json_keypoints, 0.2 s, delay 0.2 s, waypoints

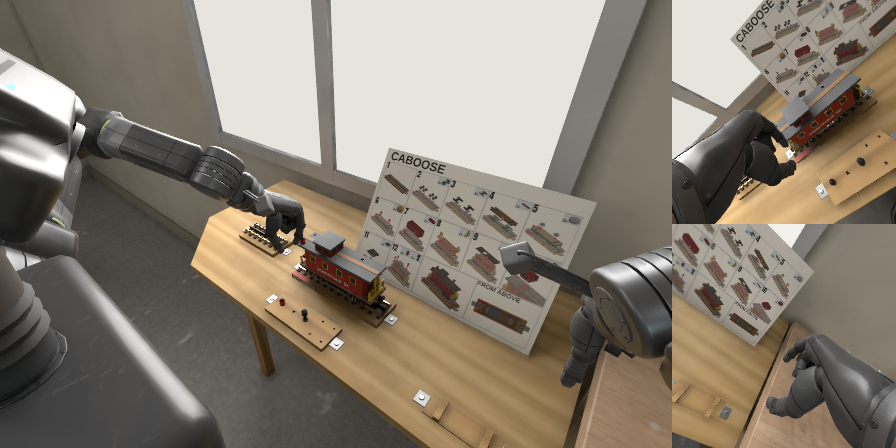R 444 -327 197, 0 0 -100, 100 0 0, 41, tips 15 8 124, 15 85 125, 7 43 74, -10 40 66, -22 39 60. L 426 181 145, 1 1 -100, -99 12 -1, 12, tips 15 -28 124, 15 -66 126, 6 -44 74, -10 -40 66, -21 -39 59. Base. Camera 57 -278 586, 62 54 -56, 64 -77 -3
{"right": {"points": [444.0, -326.8, 317.4, 413.4, -326.7, 197.4, 474.4, -326.8, 197.4], "thumb": [15.3, 8.3, 124.0], "index": [14.8, 85.2, 125.3], "middle": [6.6, 43.3, 73.7], "ring": [-10.1, 40.3, 66.1], "little": [-21.6, 39.2, 59.6]}, "left": {"points": [424.1, 180.2, 265.2, 409.8, 183.2, 145.0, 441.6, 179.4, 145.4], "thumb": [14.6, -27.7, 124.2], "index": [15.4, -65.9, 125.6], "middle": [6.5, -43.5, 74.0], "ring": [-9.6, -40.3, 65.8], "little": [-21.2, -38.7, 59.1]}, "base": [0.0, 0.0, 0.000]}

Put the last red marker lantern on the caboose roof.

{"right": {"points": [443.8, -325.3, 317.5, 413.5, -326.3, 197.4, 474.8, -326.9, 197.6], "thumb": [14.4, 8.2, 124.0], "index": [14.8, 85.4, 125.3], "middle": [6.6, 43.3, 73.8], "ring": [-10.2, 40.4, 65.4], "little": [-21.3, 39.2, 59.0]}, "left": {"points": [387.7, 172.4, 205.3, 377.4, 184.9, 85.3, 398.1, 161.2, 85.2], "thumb": [14.8, -27.8, 124.2], "index": [14.4, -65.8, 124.8], "middle": [6.4, -43.5, 73.2], "ring": [-9.6, -40.2, 65.9], "little": [-20.9, -38.7, 59.1]}, "base": [0.2, 0.7, 0.000]}
